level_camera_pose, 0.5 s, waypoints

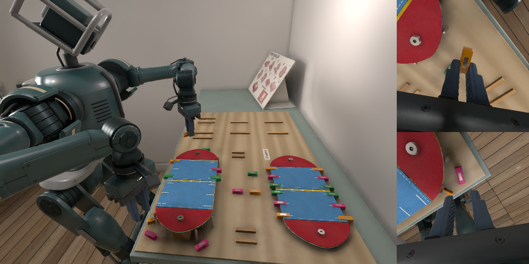R -166 403 388, 0 100 -1, -50 0 -87, 24. L -57 392 772, 0 100 0, -43 0 90, 11. Base. Camera 494, -3 45 89, 100 7 0
R458601347500600499450500413024 L486598443500600500457500590011 B500500500

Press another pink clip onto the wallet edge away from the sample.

R459618347500600500453500411024 L486598443500600499457501590000
